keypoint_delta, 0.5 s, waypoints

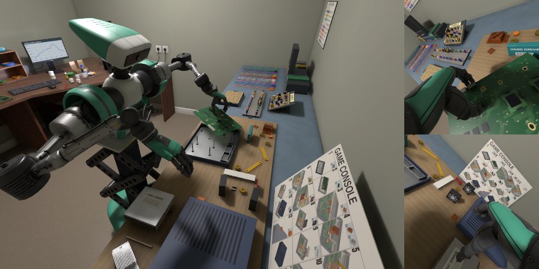R -103 462 496, 0 100 0, 99 0 -17, 96, tips 15 -12 123, 21 106 124, 4 106 125, -13 107 122, -28 104 102. L 94 528 1039, 1 100 -6, -87 -2 -50, 56, tips 16 -12 125, 24 -83 125, 7 -83 125, -10 -42 56, -22 -41 51. Base. Camera 644, -1 55 83, 100 1 0

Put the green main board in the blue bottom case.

R500500500t500500500i500500500m500500500r500500500l500500500 L499499449497499528487498445t503464491i499520497m499518495r500500500l501501501
